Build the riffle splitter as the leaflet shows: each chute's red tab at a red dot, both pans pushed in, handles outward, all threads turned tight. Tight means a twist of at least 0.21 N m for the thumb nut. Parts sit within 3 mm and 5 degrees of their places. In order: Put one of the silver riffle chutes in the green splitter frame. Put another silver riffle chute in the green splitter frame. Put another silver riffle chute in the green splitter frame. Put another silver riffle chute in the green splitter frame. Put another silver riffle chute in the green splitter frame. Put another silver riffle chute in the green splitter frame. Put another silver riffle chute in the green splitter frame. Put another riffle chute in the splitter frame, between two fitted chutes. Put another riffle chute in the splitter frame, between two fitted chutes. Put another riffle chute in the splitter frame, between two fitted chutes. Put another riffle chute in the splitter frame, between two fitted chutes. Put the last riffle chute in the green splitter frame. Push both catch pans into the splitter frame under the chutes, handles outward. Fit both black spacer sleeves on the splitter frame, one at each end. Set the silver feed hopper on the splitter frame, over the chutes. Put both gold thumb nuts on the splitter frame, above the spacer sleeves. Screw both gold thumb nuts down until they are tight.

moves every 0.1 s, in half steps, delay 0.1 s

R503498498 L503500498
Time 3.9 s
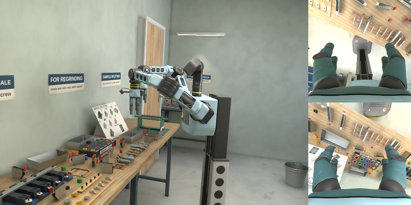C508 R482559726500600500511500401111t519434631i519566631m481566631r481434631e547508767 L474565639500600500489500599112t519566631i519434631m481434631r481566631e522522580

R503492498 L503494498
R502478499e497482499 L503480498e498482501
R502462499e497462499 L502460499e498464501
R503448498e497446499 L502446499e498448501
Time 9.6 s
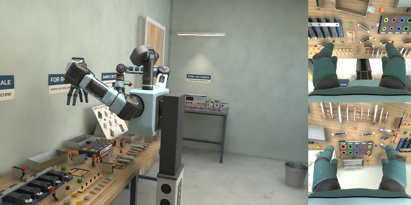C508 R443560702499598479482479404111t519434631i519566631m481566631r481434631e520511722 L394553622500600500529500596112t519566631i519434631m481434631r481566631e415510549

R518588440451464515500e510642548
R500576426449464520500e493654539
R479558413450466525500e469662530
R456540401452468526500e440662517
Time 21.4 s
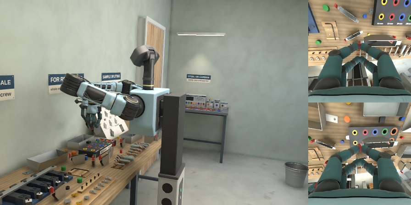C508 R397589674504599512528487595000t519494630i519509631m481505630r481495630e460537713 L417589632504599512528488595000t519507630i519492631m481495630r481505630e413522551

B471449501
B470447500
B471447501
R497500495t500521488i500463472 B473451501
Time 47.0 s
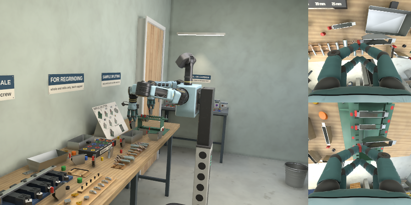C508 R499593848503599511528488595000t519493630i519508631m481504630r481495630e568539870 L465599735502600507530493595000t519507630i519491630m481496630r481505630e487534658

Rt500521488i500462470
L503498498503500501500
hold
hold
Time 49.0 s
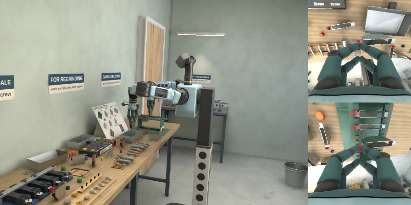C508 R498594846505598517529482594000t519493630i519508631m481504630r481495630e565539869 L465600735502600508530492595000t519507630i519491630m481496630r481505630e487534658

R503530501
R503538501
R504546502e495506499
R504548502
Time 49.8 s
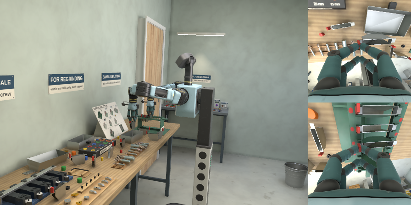C508 R498609847505598517529482594000t519493630i519508631m481504630r481495630e564542870 L465599735502600508530492595000t519507630i519491630m481496630r481505630e487534658

R503518498
hold
hold
R502496499t500516492i500469478m500475483r500525483 L507494517
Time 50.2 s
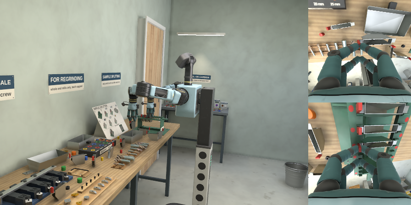C508 R498612847505598517529482594000t519493630i519508631m481504630r481495630e564543870 L465599735502600508530492595000t519507630i519491630m481496630r481505630e487534658

R502490499t500506498i500488495m500491496r500509496 L513490539
R502474499t500499500i500501500m500501500r500499500 L523482570502498499500
R504460500500496500500t500497500i500503500m500503500r500497500 L530478594e472480579
R514454496498476501500t500495500i500504499m500505500r500495500 L534474610504498500500e473478592
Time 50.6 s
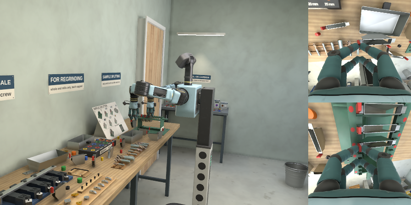C508 R498610847505598517529482594003t519491631i519511632m481506630r481493630e564543870 L468598743502600508529492595000t519507630i519491630m481496630r481505630e485533663

R525460492496456500500t500489500i500510498m500511500r500490500 L536472616e477480599
R533472490494440501500t500492500i500509499 L537472618507500500500e484484602
R535484489493434500500i500506500m500508501r500493501 L537472618
R535492489492432498500r500496501 L537472618
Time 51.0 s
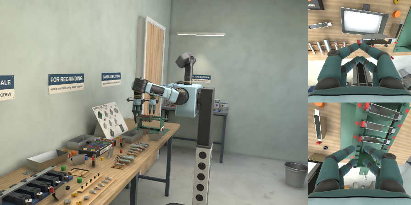C508 R502604846500599516504484599020t519482631i519519631m481516630r481484630e570542871 L473593763503599510529490595000t519507630i519491630m481496630r481505630e481529680

R535496489492432498500i500499500 L535472619504498500500
R535496489492432498500i500499500 L537472618506498499500
R535496489491432496500t500500501m500501500r500499500 L537472618507498500500
R535496489492432495500 L536472616
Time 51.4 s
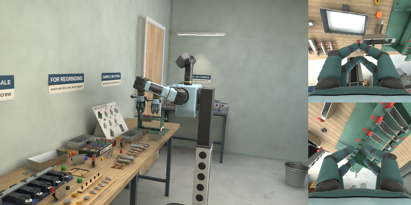C508 R508603845496599510464489593021t519481631i519519631m481518631r481482631e578543872 L479589784503599511528488595000t519507630i519491630m481496630r481505630e481528699

R535496489492432495500 L534472612507500500500
R535496489494432494500 L530476594
R534496487494432494500 L523482570
R534496487496432493500 L513490539
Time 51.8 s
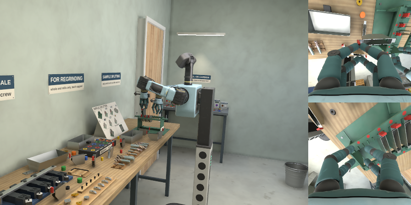C508 R514602843496600504430494571021t519481631i519519631m481519631r481481631e585545872 L485585802503599514528486595000t519507630i519491630m481496630r481505630e485528716

R533496485495434491500
R528496488496444493500 L501496502
R520496491497458495500
R513496495498476497500
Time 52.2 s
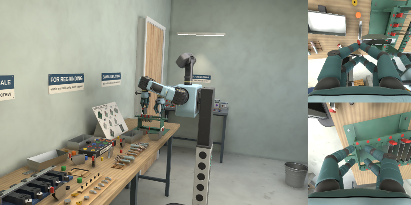C508 R519602841499600500409499541021t519481631i519519631m481519631r481481631e589546871 L485584806503599514528485595000t519507630i519491630m481496630r481505630e488528721

hold
hold
hold
hold
hold
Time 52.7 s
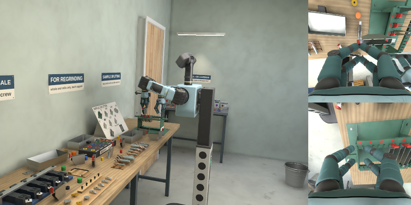C508 R520602841500600500406500535021t519481631i519519631m481519631r481481631e590546871 L485584806503599515528485595000t519507630i519491630m481496630r481505630e488528721

hold
L501498495
hold
hold
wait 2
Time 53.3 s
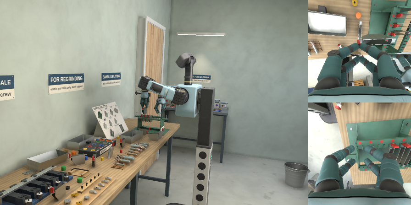C508 R520602841500600500406500535021t519481631i519519631m481519631r481481631e590546871 L485584806503599515528485595000t519507630i519491630m481496630r481505630e487528721

B499497500
B498489500
B495477500
B493466500
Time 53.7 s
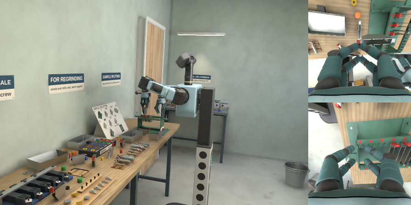C508 R522601844501600500406500535021t519481631i519519631m481519631r481481631e593546875 L487584809503599515528485595000t519507630i519491630m481496630r481505630e490528725

B490457500
B489451499
B489448499
B489449500
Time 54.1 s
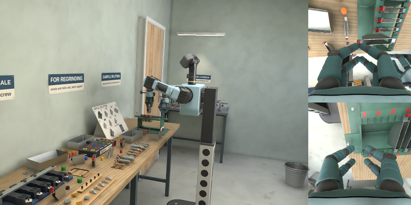C508 R531602861500600500406500535021t519481631i519519631m481519631r481481631e600546888 L497584826503599515528485595000t519507630i519491630m481496630r481505630e497528738

B490453500
B491460500
B494470500
B496481500
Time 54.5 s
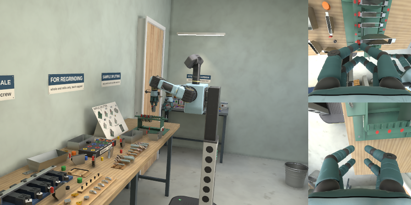C508 R541602878500600499406500535021t519481631i519519631m481519631r481481631e610546906 L506584843503599514528485595000t519507630i519491630m481496630r481505630e507528756

hold
hold
L499500491 B500500500
L501514495
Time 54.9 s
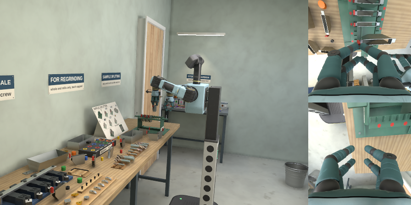C508 R542602880500600500406500535021t519481631i519519631m481519631r481481631e612546911 L507584845503599515528485595000t519507630i519491630m481496630r481505630e509528760

L504528500
L503536498
L499534491
L497526488
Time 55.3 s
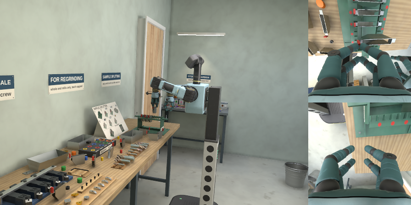C508 R543602881500600499406500535021t519481631i519519631m481519631r481481631e613546911 L508588845503599514528485595000t519507630i519491630m481496630r481505630e509530760

L498518489
hold
hold
hold
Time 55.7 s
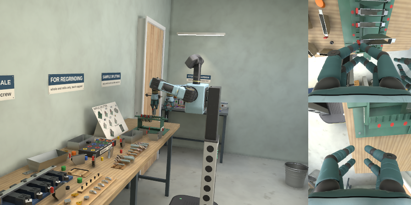C508 R542602881500600500406500535021t519481631i519519631m481519631r481481631e613546911 L507592844503599515528485595000t519507630i519491630m481496630r481505630e508532759

hold
hold
hold
L502502496503498501500
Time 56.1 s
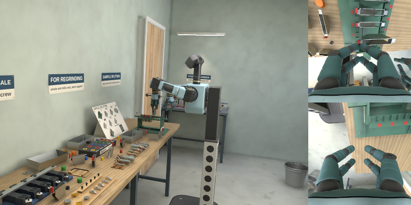C508 R543602881500600500406500535021t519481631i519519631m481519631r481481631e613546911 L507592844503599515528485595000t519507630i519491630m481496630r481505630e508532759

L503508498
L503516498
L501522497502500499500
L501532497
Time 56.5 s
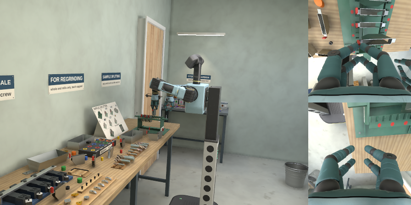C508 R543602881500600500406500535021t519481631i519519631m481519631r481481631e613546911 L507594844503599515527484595000t519507630i519491630m481496630r481505630e508532759

L502540499
L503544501
L504548502
L504552502
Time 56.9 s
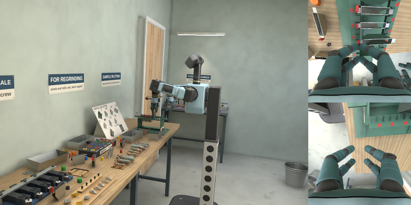C508 R543602881500600500406500535021t519481631i519519631m481519631r481481631e613546911 L507602845503599516527484595000t519507630i519491630m481496630r481505630e508536760

L504552500
L503544498
L502532496
L501518497
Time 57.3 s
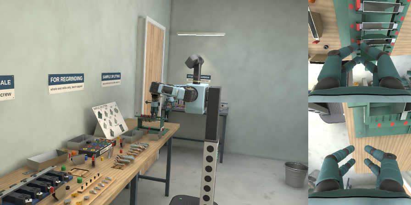C508 R543602881500600500406500535021t519481631i519519631m481519631r481481631e613546911 L508610845503599516527484595000t519507630i519491630m481496630r481505630e508540761

hold
hold
hold
hold
L501498497t500481490i500527484m500526483r500474483
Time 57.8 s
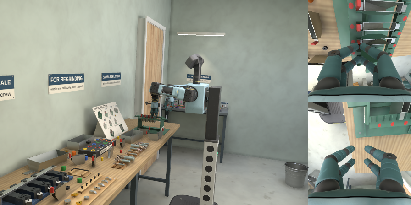C508 R543602881500600500406500535021t519481631i519519631m481519631r481481631e613546911 L508611845503599516527484595000t519507630i519491630m481496630r481505630e508541761

R500498496 L502490496t500493497i500510496m500510495r500490495
R492500482 L502472496t500501500i500499500m500499500r500501500
R478500462 L498456489t500503500i500497500m500497500r500503500
R461502434 L484458456498498501500t500504500i500495500m500495500r500505500
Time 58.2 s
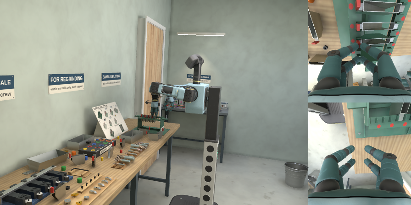C508 R542602879500600500406500535021t519481631i519519631m481519631r481481631e612546911 L508608845503599516527484595003t519509631i519490630m481494631r481507630e508540761

R446504411 L468472419t500510500i500489500m500489500r500510500
R435506394 L456492389496496500500i500493500m500489500r500510500
R430506388 L450506376t500506500
R430506388e370482468 L451512373495496499500i500499500
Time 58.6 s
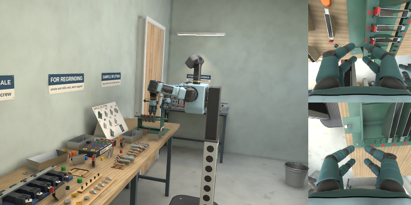C508 R532603865501600500406501535021t519481631i519519631m481519631r481481631e596544911 L502604832502599515526485595020t519518631i519482630m481484631r481516630e504536751

R433506391 L452514375i500499501r500502501e486496397
R434506392 L454514374494498501500e494492399
R433506391 L453514372494498501500
R432506389 L451516373494496501500
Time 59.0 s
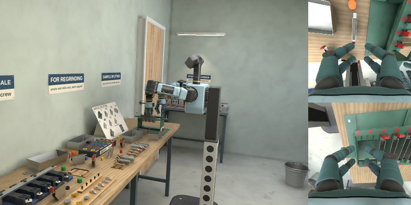C508 R520604847501600500406501535021t519481631i519519631m481519631r481481631e574541904 L493607811502599513525487596022t519519631i519481631m481481631r481519631e501535732

R432506389 L450516372495496499500
R432510392 L451516373495496499500
R434518395 L451514373494496501500
R440536405 L452514375494496501500
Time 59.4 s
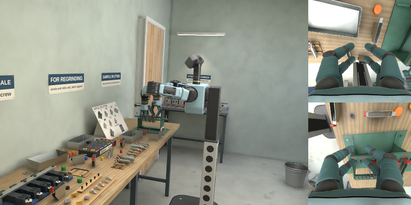C508 R508606828501600500406501535021t519481631i519519631m481519631r481481631e555541891 L484609790502599510522489597022t519519631i519480631m481481631r481519631e503536714

R451556420 L453514377
R465578444 L453516377494498501500e532510428
R479590464 L451516378494498501500e532508437
R490582483 L451514378494496501500e534508440
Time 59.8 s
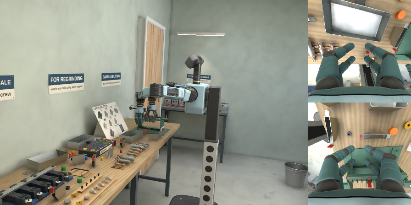C508 R500616815501600500406501535021t519481631i519519631m481519631r481481631e544546877 L476612768501600508521492597022t519519631i519480631m481481631r481519631e508538699

R497564495 L451512378494496501500
R501536502 L454514379494496501500
R502518503501498502500 L451514378494496501500
R502504503 L452514380
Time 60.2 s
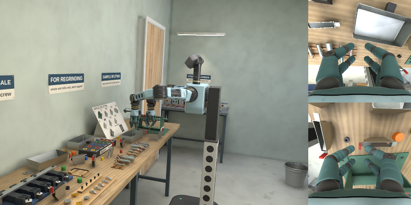C508 R499626813501600500406501535021t519481631i519519631m481519631r481481631e542552873 L467615747500600505519495598022t519519631i519481631m481481631r481519631e514540688

L451512378496496500500
L451514378494496501500
L452516380494496501500
L455524387494498501500e504508495
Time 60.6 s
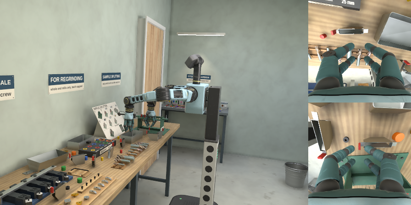C508 R499627813500600501406500534021t519481631i519519631m481519631r481481631e542552873 L458618725500600503517497599022t519519631i519481631m481481631r481519631e519543682

L460532401494498501500e496506505
L474542432
L487544466
L498532492
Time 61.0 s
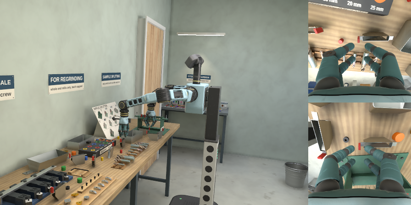C508 R499627813500600501406500534021t519481631i519519631m481519631r481481631e542552873 L452624709501600501515499599022t519519631i519481631m481481631r481519631e520544682

hold
hold
hold
hold
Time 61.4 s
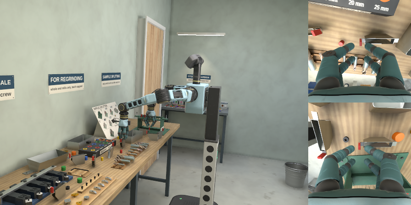C508 R499626814500600500406500534021t519481631i519519631m481519631r481481631e542552874 L451627709500600500516500599022t519519631i519481631m481481631r481519631e519546682

hold
hold
L502498503
R503500505 L504498507
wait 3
